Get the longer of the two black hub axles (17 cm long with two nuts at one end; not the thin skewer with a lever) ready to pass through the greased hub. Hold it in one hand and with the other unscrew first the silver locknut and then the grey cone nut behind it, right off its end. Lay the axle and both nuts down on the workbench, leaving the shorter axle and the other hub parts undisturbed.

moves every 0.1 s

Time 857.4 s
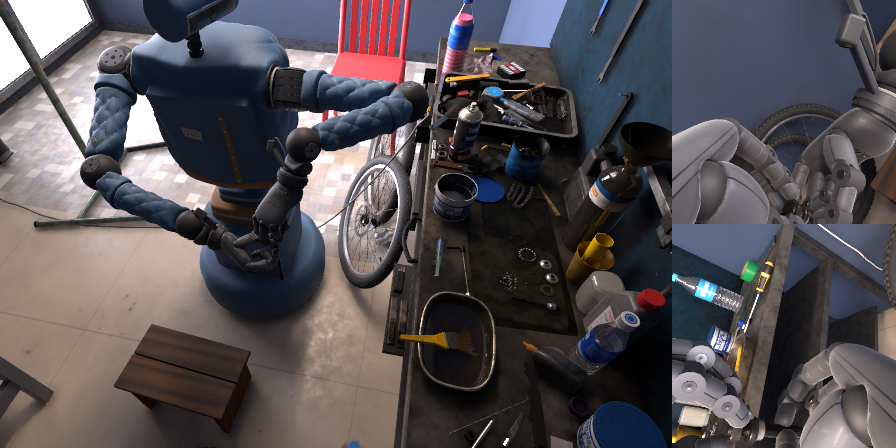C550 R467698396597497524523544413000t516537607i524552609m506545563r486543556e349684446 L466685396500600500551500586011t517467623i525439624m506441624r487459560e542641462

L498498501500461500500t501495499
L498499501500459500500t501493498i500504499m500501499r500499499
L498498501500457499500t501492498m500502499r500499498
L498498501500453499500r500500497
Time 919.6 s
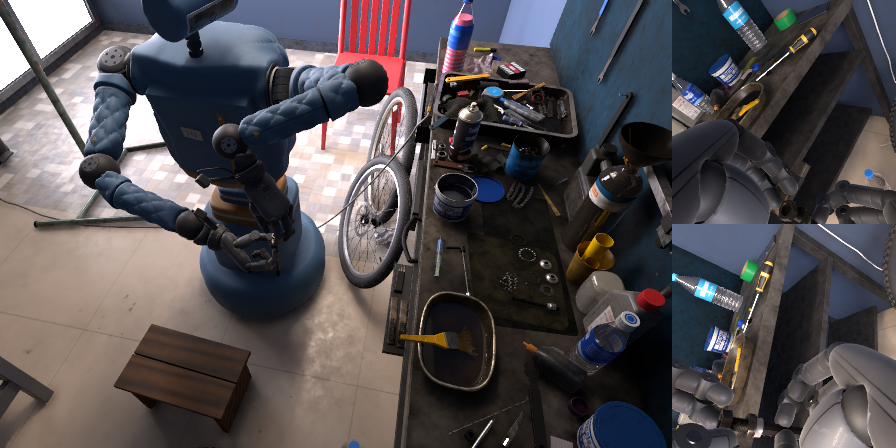C550 R467699396597497524523544413000t517536608i524552609m506545563r486543556e349683446 L465683395500600501429500571024t516474624i525432625m506434625r487459566e517618444

L499498502500553500500
L500499502500551500500
L500499502500548500500
L500499502500545500500e526526524
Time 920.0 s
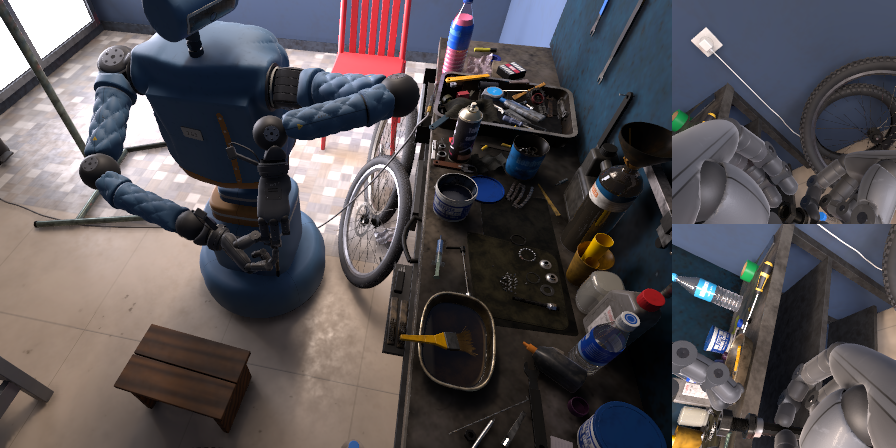C550 R467699396597497524523544413000t517536608i524552609m506545563r486543556e349683446 L465683396501600501500499600025t516474624i525432625m506433625r487459566e536633456

L500498502500543501500
L500498502500541501500
L501499501500539500500
L500499501500539500500
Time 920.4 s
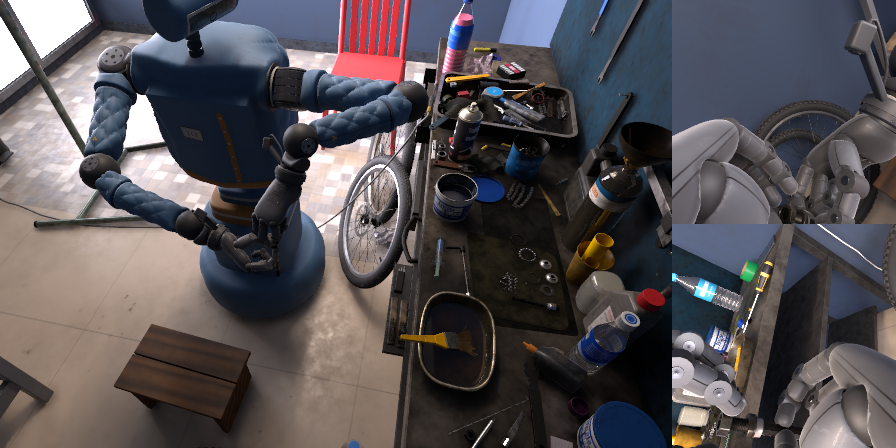C550 R467699396597497524523544413000t517536608i524552609m506545563r486543556e348683446 L465683396500600501559499581025t516474624i525432625m506433625r487459566e542641462

L500498501500539500500
L500498501499539500500e495507487
L500499501499541500500
L500500501500542500500
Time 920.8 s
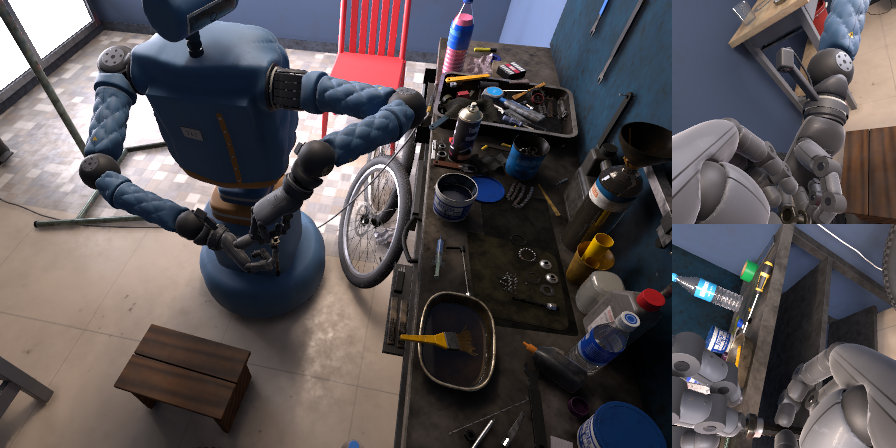C550 R467699396597497524523544413000t517536608i524552609m506545563r486543556e348683446 L466683396500600500594500533025t516474624i525432625m506433625r487459566e540643458

L500498501500545499500
L500498501500549499500
L499499501500553500500
L499499501500554500500e463494463
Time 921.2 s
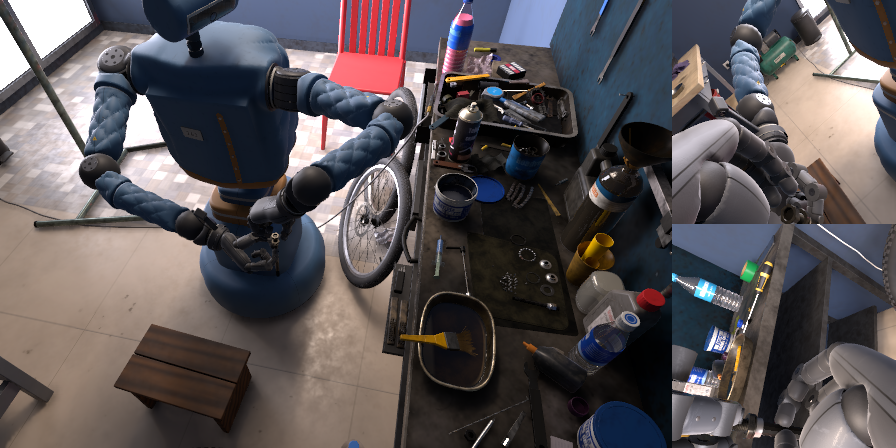C550 R467699396597497524523544413000t517536608i524552609m506545563r486543556e348683446 L466683396501600501596500471025t516474624i525432625m506433625r487459566e530642444

L499499501500554500500
L499498501499555500500e460496469
L499499501499553499500
L500499501500548499500e466490481
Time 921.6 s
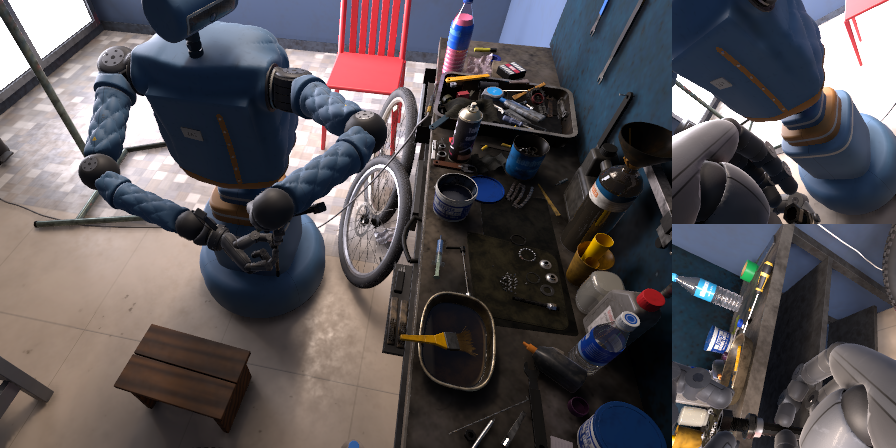C550 R467699395597497524523544413000t517536608i524552609m506545563r486543556e348683445 L466683395499600500534500406025t516474624i525432625m506433625r487459566e514640431

L500499501500544499500e468474488
L499498501499545499500e467463495
L499498501499550499500e469465498
L499498501500539500500e479476501
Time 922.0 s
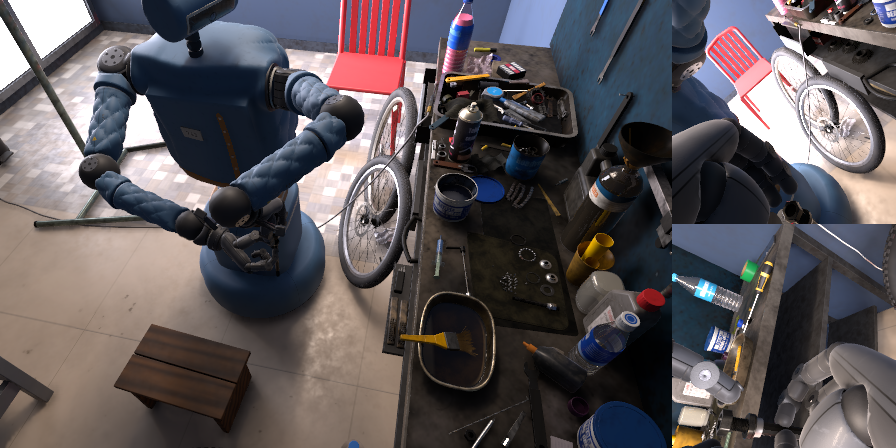C550 R467699396597497524523544413000t517536608i524552609m506545563r486543556e348683446 L466683395500600500464500407025t516474624i525432625m506433625r487459566e502627429

L499498501500517500500
hold
hold
Lt500498500i500502500m500501500
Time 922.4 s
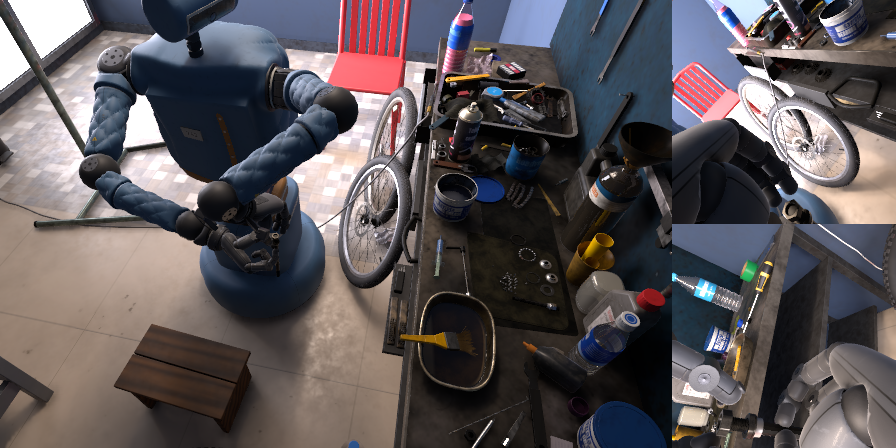C550 R467699395597497524523544413000t517536608i524552609m506545563r486543556e349683446 L466683395500600501450501413025t516474624i525432625m506433625r487459566e500624430

Lt500494500i499507500m500505500
L500498502499500501500
Lt500494500i499506500m500506500
Rt506515494i499481481 L500498501500497500500t501496499i500503499m500502499
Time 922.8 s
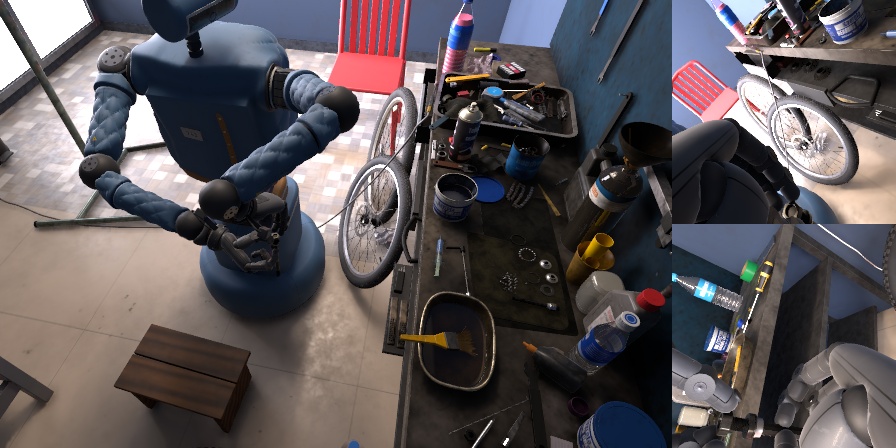C550 R467699396597497524523544413000t517536608i524552609m506545563r486543556e349683445 L466683395499600500451499413013t516468624i525439625m506438625r487459566e500624430

L499499502500477500500t501491497i500506498m500504498r500500498
L499499502500456500500t501489497i499507498m500505498r500500497e509508500
L500499502500448500500t501491497i500506498m500504499
L500498502500446500500t501491497i499507498r500500497e527512509
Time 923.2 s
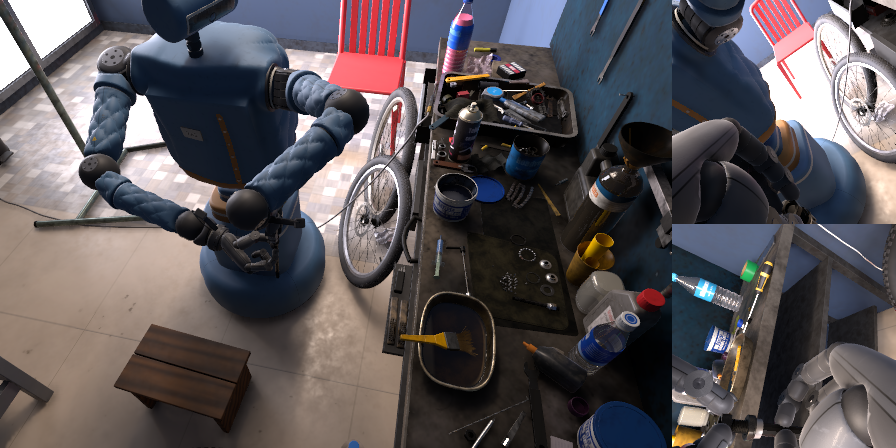C550 R467699396597497524523544413000t517536608i524552609m506545563r486543556e349683445 L466683395500600499513499401008t516465623i525440625m506443623r487459564e505626431

L500498503500446500500t502492498r500500497e535518513
L500498503500446500500t502493499i500506499e540522518
L500498503500446500500t502494499i500505499r500500497
L499498503500446500500t502495499m500499501
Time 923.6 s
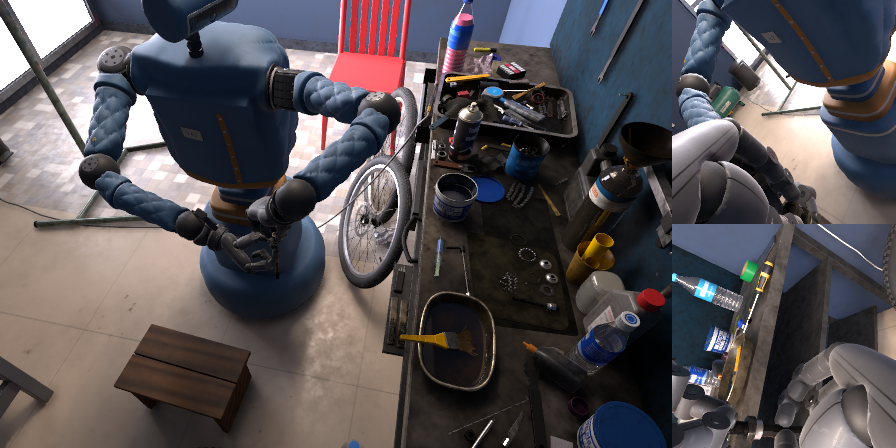C550 R467699396597497524523544413000t517536608i524552609m506545563r486543556e348683445 L466683396501600499582499443008t516466623i525440625m506443623r487459560e523634440

L498498503500446501500t502496499i500504499r500499497
L499499502500447501500t502497499i500503499m500498501r500499499
L499499502500452500500t502498499r500499501
L498499502500456500500i500502499m500498500r500500503
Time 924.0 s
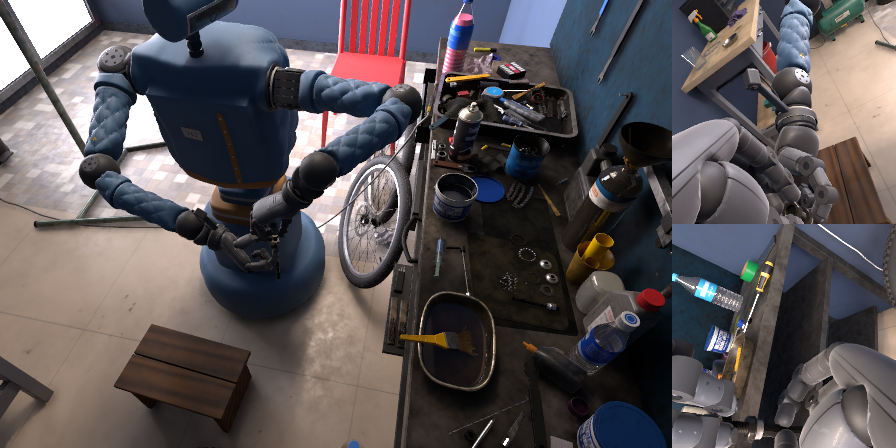C550 R467699396597497524523544413000t517536608i524552609m506545563r486543556e348683446 L466683396500600500600500508010t516467623i525440625m506441624r487458559e537638455

L498499502500459500500t501498500r500501503
L498498502500462500500r500501503
L498498502500464500500t501495499i500502499m500501500
L499499502500464500500r500500501
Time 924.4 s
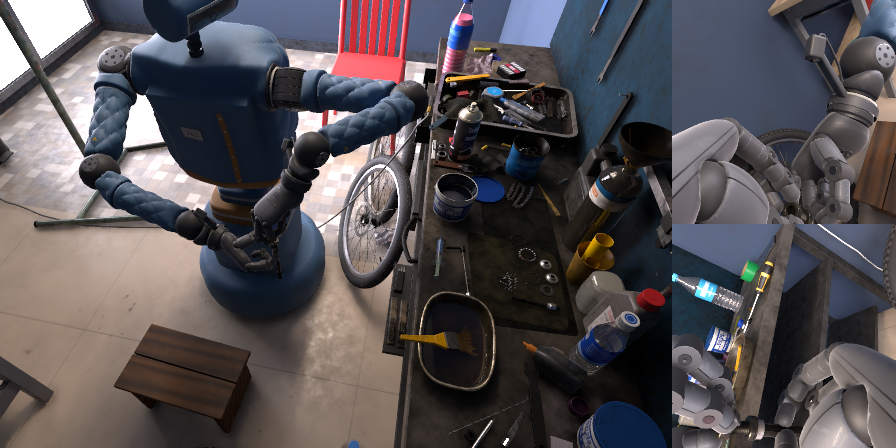C550 R467699396597497524523544413000t517536607i524552609m506545563r486543556e348683446 L465683396500600500578500563011t516468624i525440625m506440624r487459563e542640462

L499499502500463500500r500500499e500502499
L499499502500462499500t502497499
L499499501500461499500i500504499e492495486
L498498500500459499500
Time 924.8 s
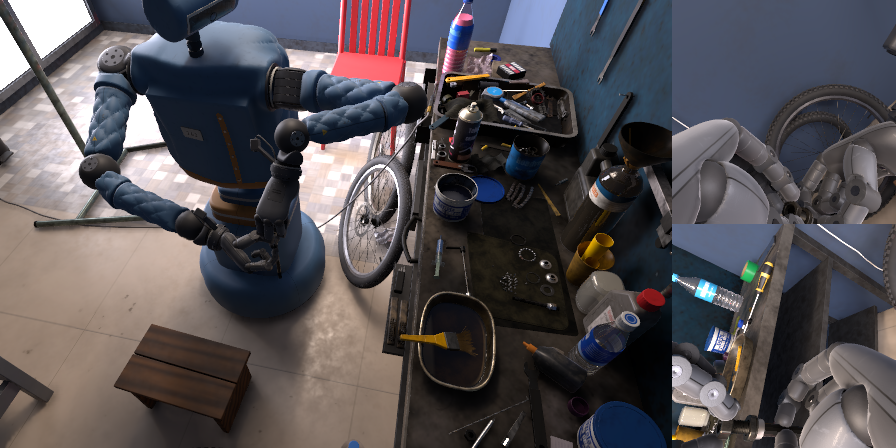C550 R467699396597497524523544413000t517536607i524552609m506545563r486543556e348683446 L465683396499600500523500597010t517467623i525440625m506441624r487459562e541640460

L498499501500457499500t501496499
L498499501500453499500t501495499r500499499
L499499500500449500500r500499498
L499499500500447499500e457474465
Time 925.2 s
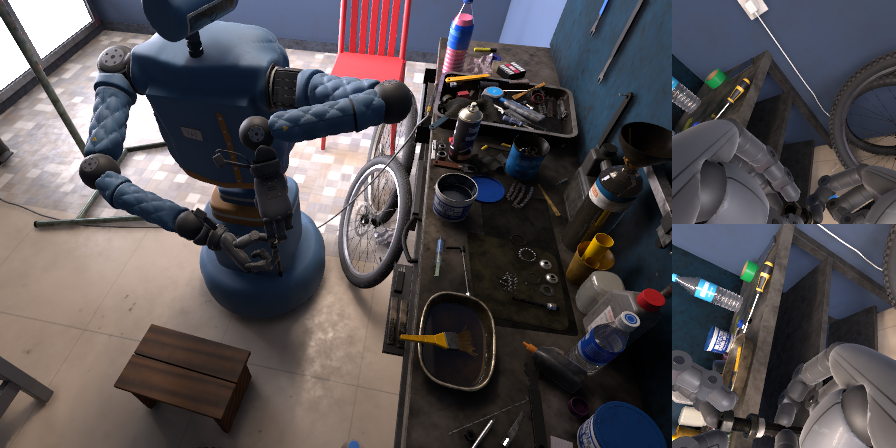C550 R467699396597496524523544413000t517536607i524552609m506545563r486543556e348683446 L465683396498600499462500592009t516466623i525440625m506441624r487459561e530631448

L499499501501446499500
L499498501501445499500t501497499e453477473
L500499501501445499500e452472481
L500498501501446498500e454474486
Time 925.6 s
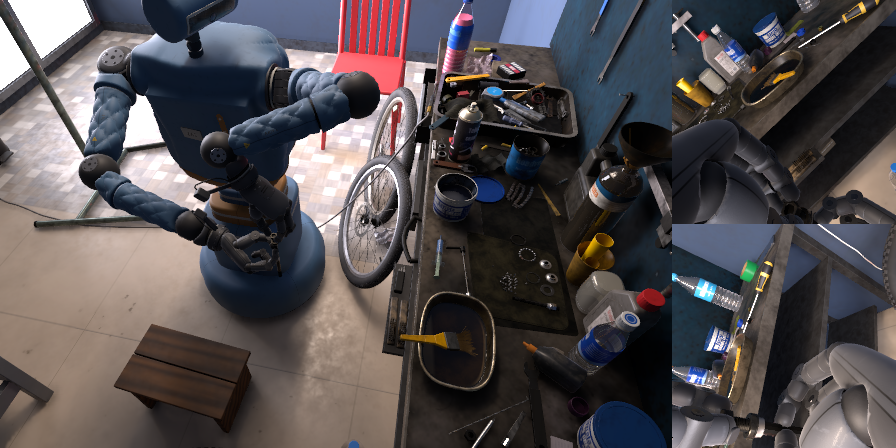C550 R467699396597497524523544413000t517536607i524552609m506545563r486543556e348683445 L465683395499600500403499524009t516466623i525440625m506441624r487458560e511620437

L500498501501448499500e461484488
L500498501500466499500t502496500
Lt502495499i500505499
hold
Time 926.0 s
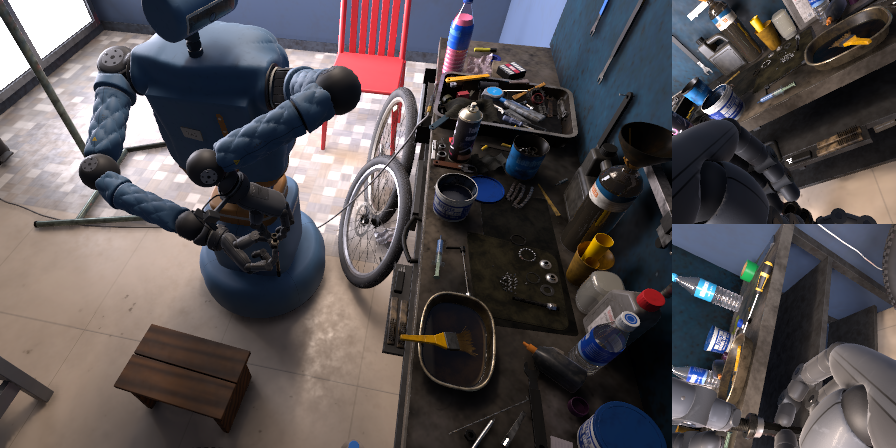C550 R467699395597497524523544413000t517536607i524552609m506545563r486543556e349683445 L465683395500600500401500484009t517466623i525439625m506441624r487458560e501616435

L499498502500500500500t501496499i500504499
Lt501498500
L499499501t501499500i500503499
Lt500499500i500501500
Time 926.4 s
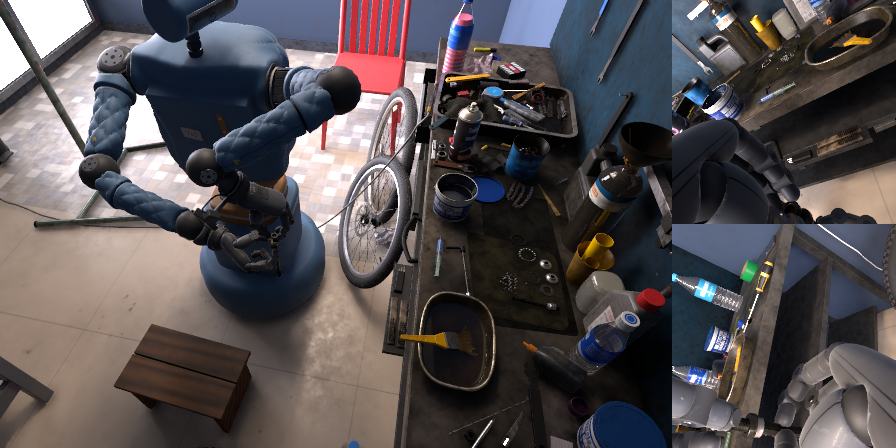C550 R467699396597497524523544413000t517536607i524552609m506545563r486543556e348683445 L465683395500600500401500484010t517467624i525440625m506441624r487458560e501616435

Lt500500499i500499500
Lt500501500i500498500m500498500
L499499501500503500500t500502500i500498500m500497500
L499499501500521500500t500503500i500498500m500496500
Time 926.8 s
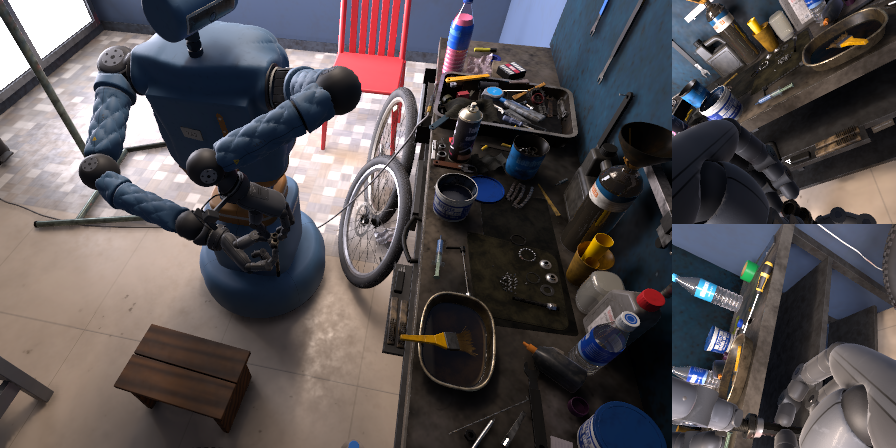C550 R467699395597496524523544413000t517536607i524552609m506545563r486543556e348683445 L465683395500600500400500490013t517468623i525437625m506439624r487458560e501616435

L499498502500542500500t500505500i501494500m500495500r500500501
L499498503500552500500t500505500m500495500r500501504e526500515
L499498502500554500500i500497499r500501505
L499498502500554500500r500501505
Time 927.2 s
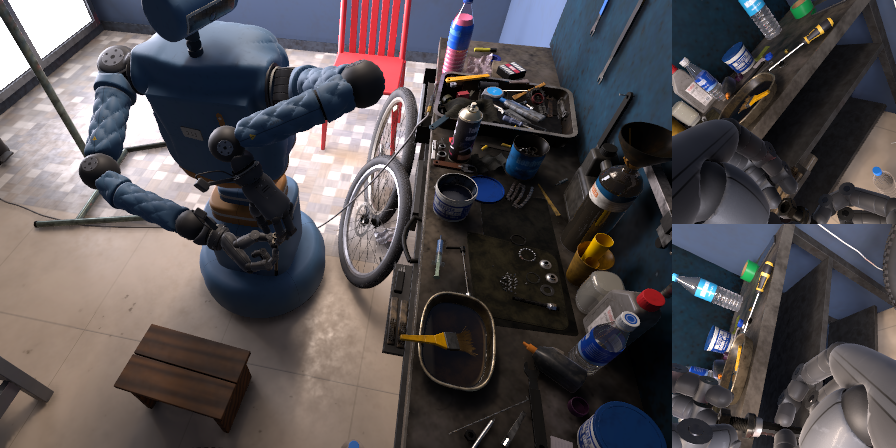C550 R467699396597497524523544413000t518536608i524552609m506545563r486543556e349683446 L465683395500600501423500563023t516473623i525432625m506434624r487459564e513617441

L499499502500554500500e546528522
L499499502500553500500m500499500r500500502
L500499502500551500500
L500498502499548500500
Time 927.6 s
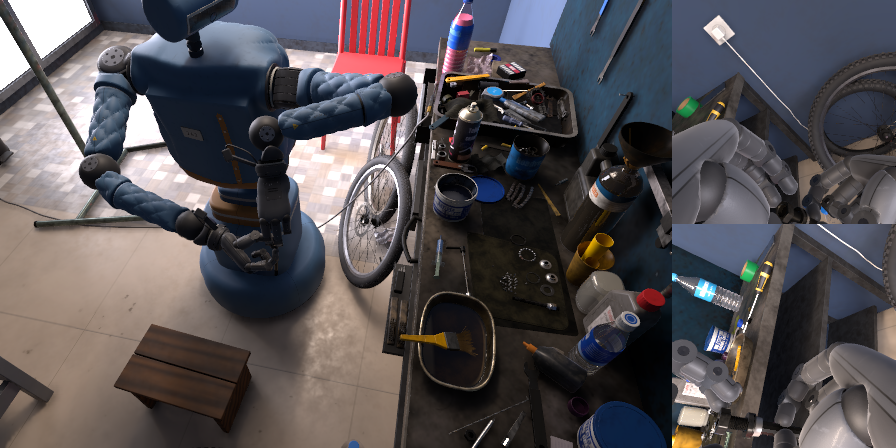C550 R467699396597497524523544413000t518536608i524552609m506545563r486543556e348683445 L465683396500600500491500600024t516473623i525432624m506433624r487459566e533630453

L500498502500545500500i500501500
L500499502500543500500e517519519
L500498501500541500500
L500498501500539500500
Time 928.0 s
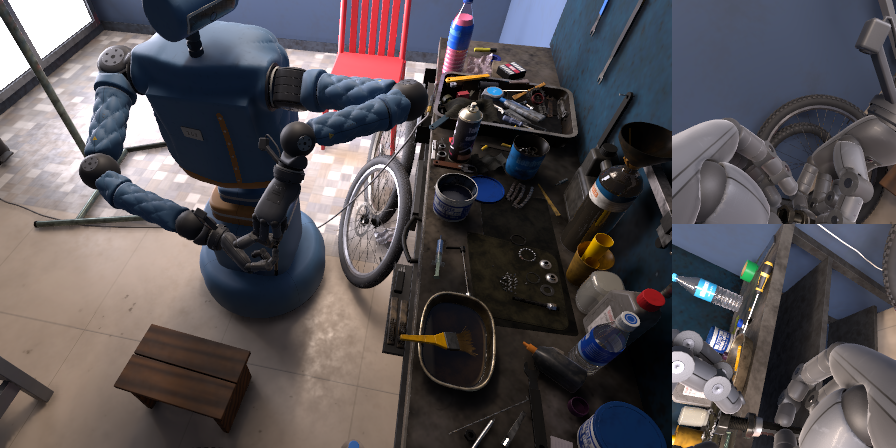C550 R467699396597497524523544413000t518536608i524552609m506545563r486543556e348683446 L465683396500600500553499585024t516473623i525433624m506433624r487459566e541639462

L500499501500539500500
L500499501500539500500e498509492
L500498502499539500500
L500499502500540500500e491505481
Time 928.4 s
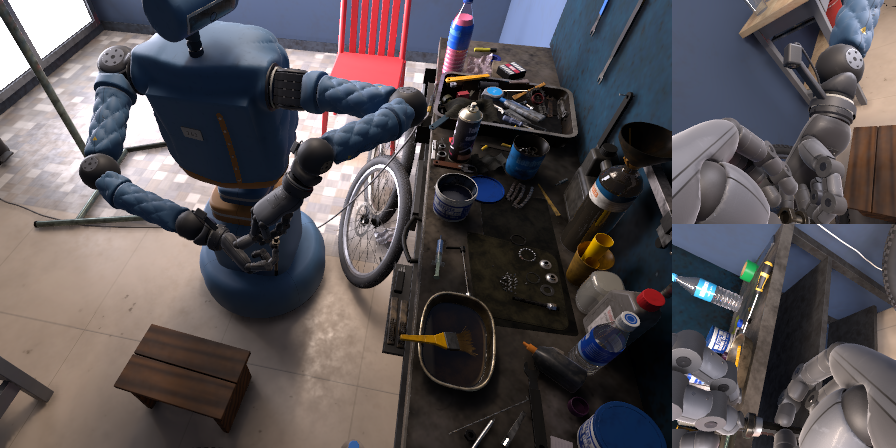C550 R467699396597497524523544413000t518536608i524552609m506545563r486543556e348683446 L466683396500600500588500547024t516473623i525433624m506433624r487459566e541643460

L500498501500542500500
L500499501500545500500
L499499501499550500500
L499499501499553500500e467494462
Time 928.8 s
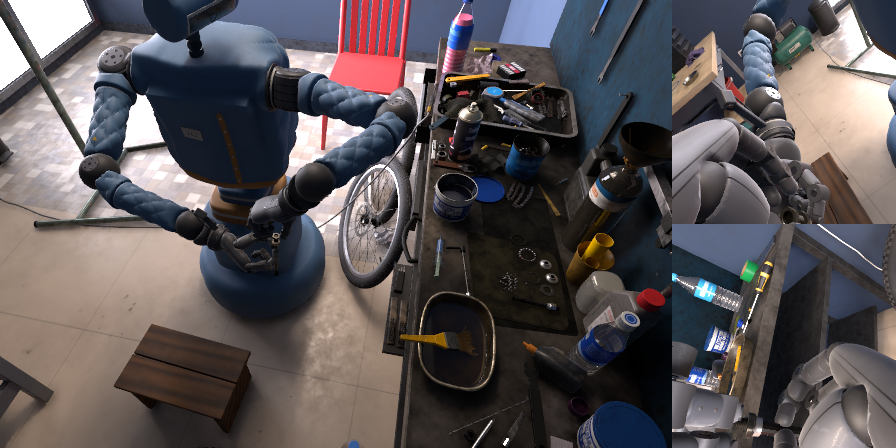C550 R467699396597497524523544413000t518536608i524552609m506545563r486543556e348683445 L466683396500600500598500480024t516473623i525433624m506433624r487459566e533643448

L499499501500554500500
L499498501500554499500e460495465
L499499500499554499500
L500498500499553499500e461494474
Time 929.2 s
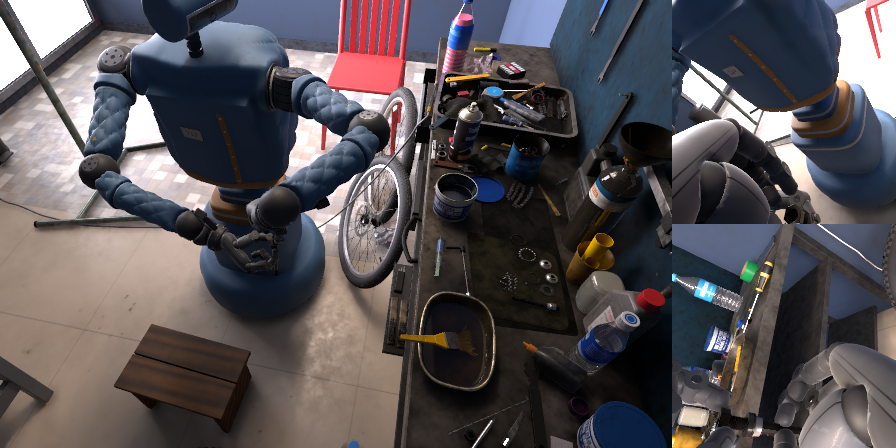C550 R467699395597497524523544413000t518536608i524552609m506545563r486543556e348683445 L466683395499600500543501410024t517473623i525433624m506433624r487459566e518641434

L500499501500548499500e466487482
L499498501499544499500e469473489
L499499501499545499500e468465495
L499498501499550499500e470465499
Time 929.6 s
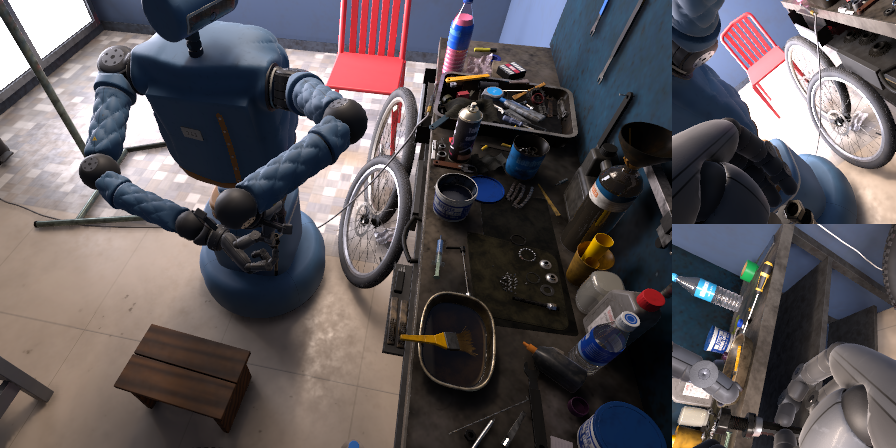C550 R467699396597497524523544413000t518536608i524552609m506545563r486543556e349683446 L466683395500600500474500403024t517473623i525433624m506433624r487459566e505631429

L499498501500539500500e479479499
L499498501500517500500
hold
Rt504515494 L500499501
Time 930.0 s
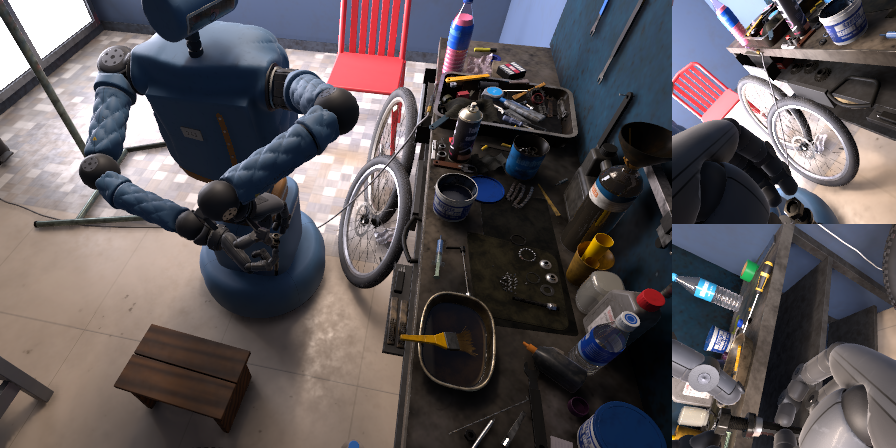C550 R467699396597497524523544413000t518536608i524552609m506545563r486543556e349683446 L466683395500600500450500413024t517473623i525433624m506433624r487459566e500625429

L499498501500500500500
Lt500495500i500504500m500504500
L500498502
L500498502i500504500
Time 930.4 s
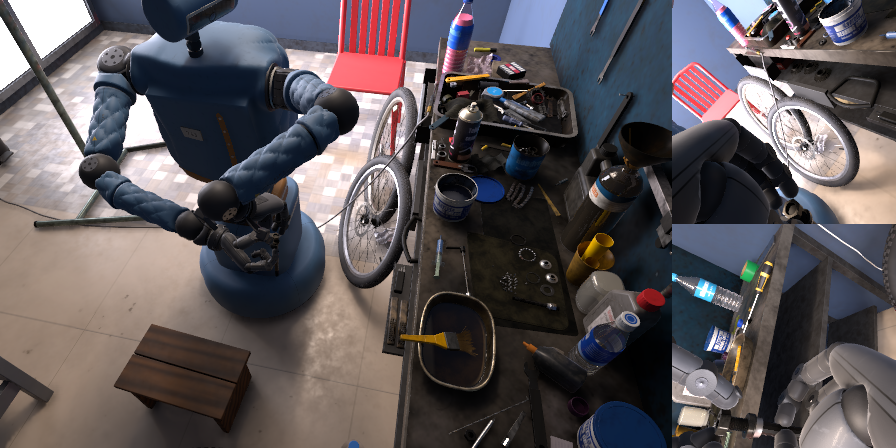C550 R467699396597497524523544413000t517536607i524552609m506545563r486543556e349683446 L466683395500600500450500413018t517470623i525436624m506436624r487459566e500625429

Lt500496500i500504500m500504500
L499498502499486500500t500498499i500501500m500501500
L500498502499463500500t501489496i500505498m500505498r500500498e506503501
L501499502500450500500t502481493i499509497m500508497r500500497
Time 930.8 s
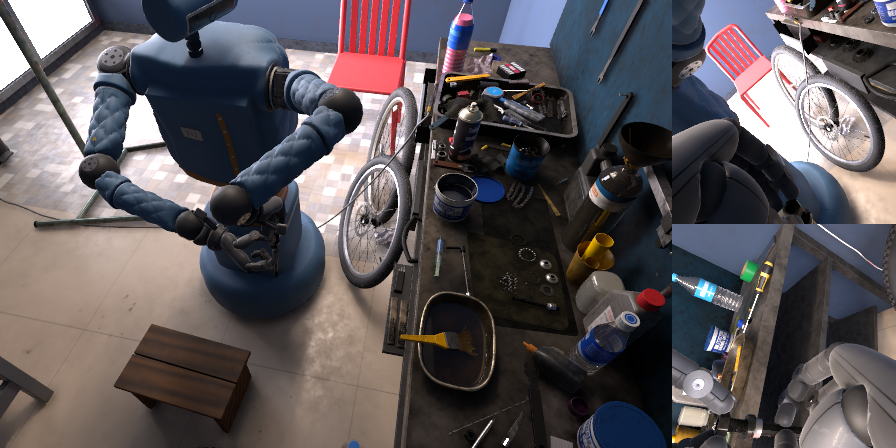C550 R467699396597497524523544413000t517536607i524552609m506545563r486543556e349683446 L466683395500600499484499401009t516465622i525439624m506440623r487459565e502625430

L500498502500447500500t503481494i499510497m500508497
L499498502500446500500t503482494i499511497m500506498r500500497e532517511
L499498503500446500500t503487496i499512496m500502499r500500497e538520516
L500500503500446500500i499507498m500501500
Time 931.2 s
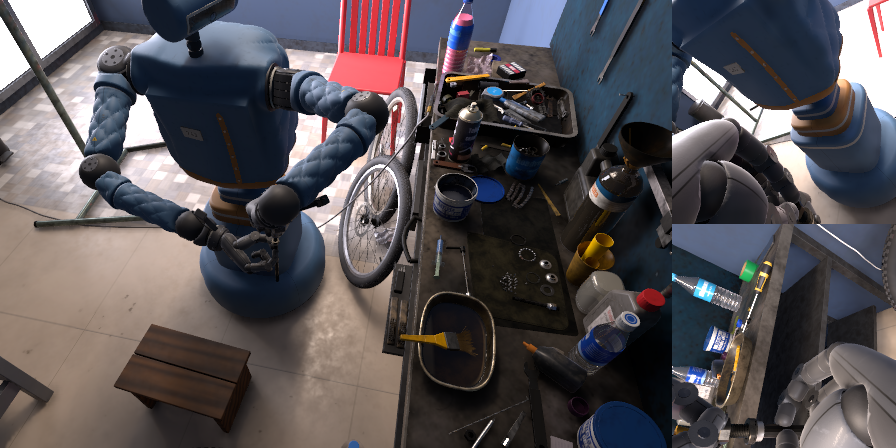C550 R467699395597497524523544413000t516537607i524552609m506545563r486543556e348683446 L466683395501600500554500416000t517456620i525442624m506446621r487459562e516631436

L500500503500446500500t501496499i500505499m500499501r500500497e540517527
L499500503500446500500t501499499i500503499m500498501
L499500502499446500500t501502501i500501500m500497502r500499497
L499500502499449500500t500504501i500499500m500496501
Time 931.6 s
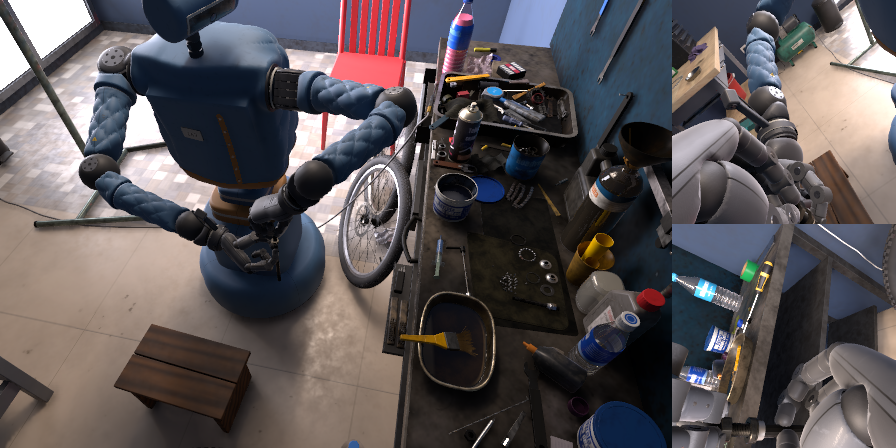C550 R467699396597497524523544413000t516537607i524552609m506545563r486543556e348683445 L466682396501600500598499483000t517458621i524443623m506444622r487459559e533637450

L499501502499453500500t500505502i500498501m500496502
L498501501499457500500i500498501m500499501r500500501e517505524
L498501502499460500500m500500501r500500502
L498501502500463500500r500500503
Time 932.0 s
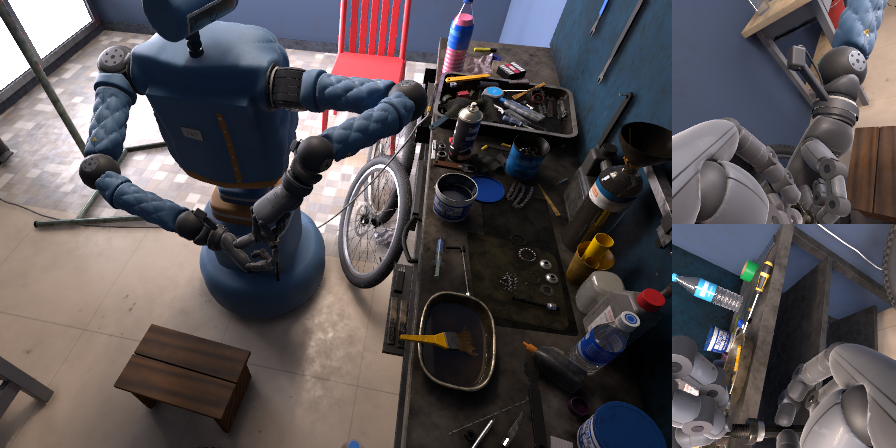C550 R467699396597497524523544413000t516537607i524552609m506545563r486543556e348683446 L465682396500600500584500554003t517461622i525442624m506442624r487459559e541639461

L499501502500464500500t500506502i500499501m500499501r500501508
L499501502499466499500t500507502e501505500
L499501502499480499500t500507502i500499500m500499500
Lt500505501
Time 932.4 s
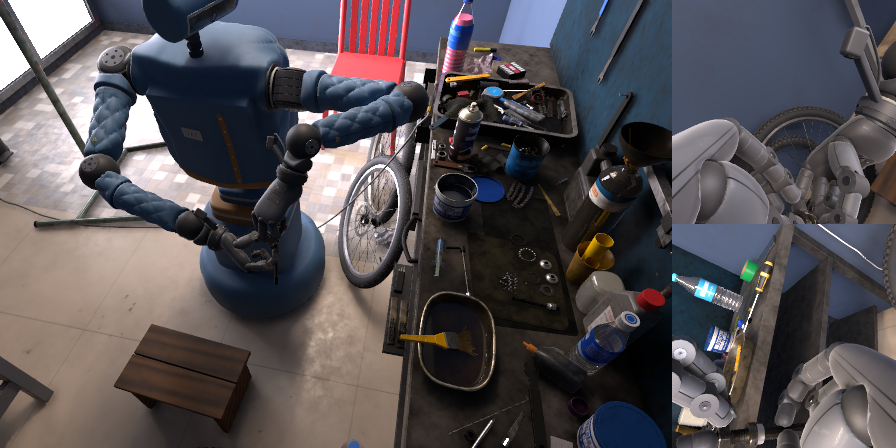C550 R467699396597497524523544413000t516537607i524552608m506545563r486543556e348683445 L465682396499600500557500582010t517467624i525441625m506441625r487460567e542641462

L500500501500499499500
hold
hold
R499498503 L499498501500500500500t501500500
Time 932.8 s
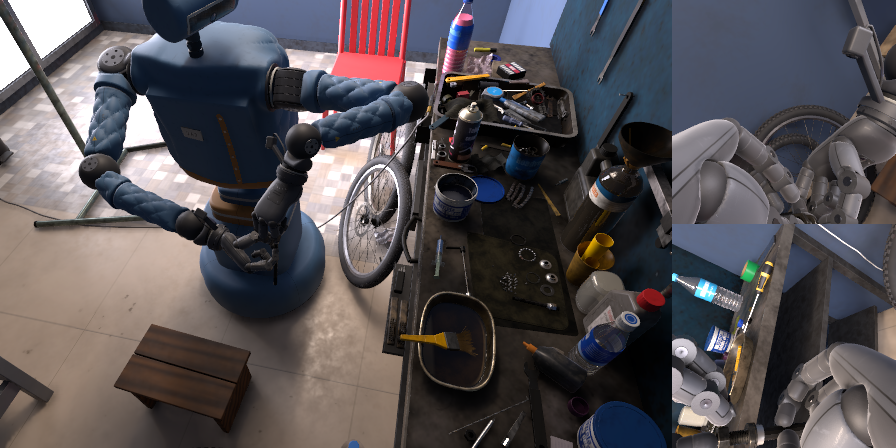C550 R467699396597497524523544413000t515537607i524552608m506545563r486543556e348683445 L465682396499600501556500583012t516469624i525440624m506441624r487460567e542641462

hold
Lt501499500
hold
Lt500499500
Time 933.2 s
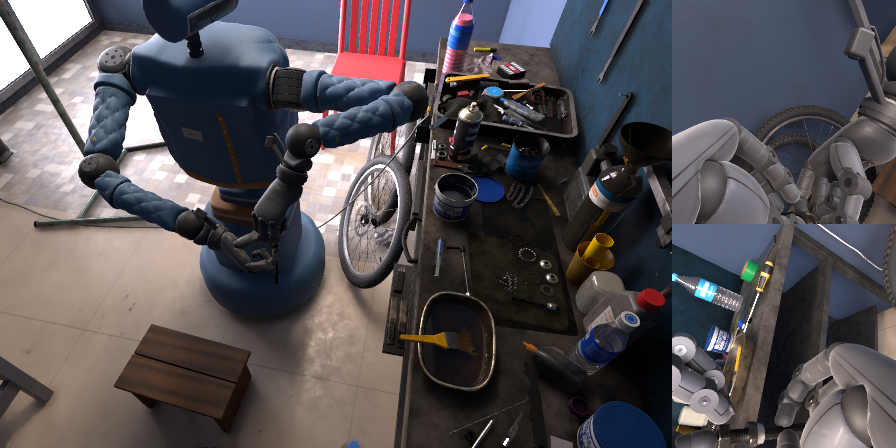C550 R467699396597497524523544413000t516537607i524552608m506545563r486543556e348683445 L465682396499600501556500583011t517467624i525440624m506441624r487460567e542641462

Rt508514495 Lt500504500i500495500m500495500
L499499502499500499500t500508499i501492500m500492500
L499499502499500498500t500510499
L499499502499500499500
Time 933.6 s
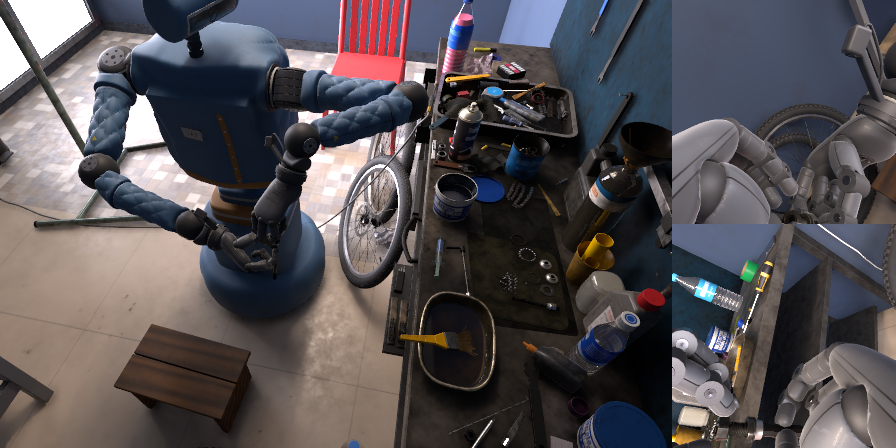C550 R467699396597497524523544413000t517536607i524552609m506545563r486543556e348683445 L465682396500600500556500583025t517475623i525433624m506433624r487460567e542640462

L499498501499506500500t500503500i500499500
L500499501500521500500t500498500
L500499501500534500500
L500499501500539500500e496508488
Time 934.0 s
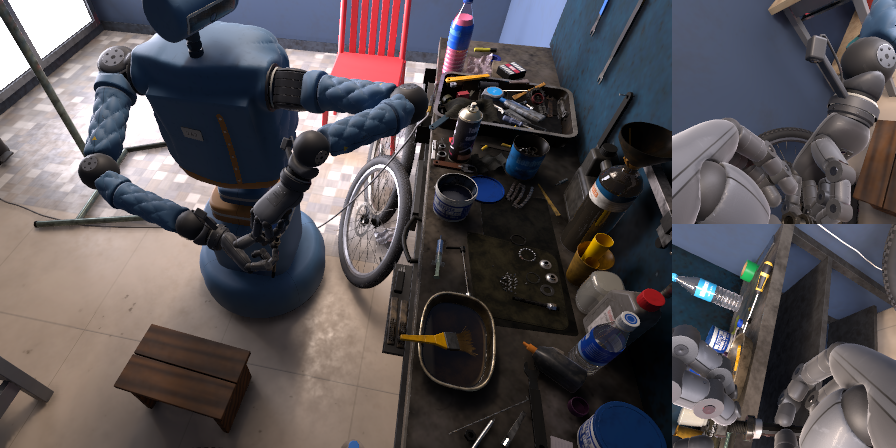C550 R467699396597497524523544413000t517536607i524552609m506545563r486543556e348683445 L465682396500600500582500557025t517474623i525433624m506433624r487460567e542642462

L500498501500541499500e492511480
L500499501500543499500
L500499501500547500500
L500498501499549500500
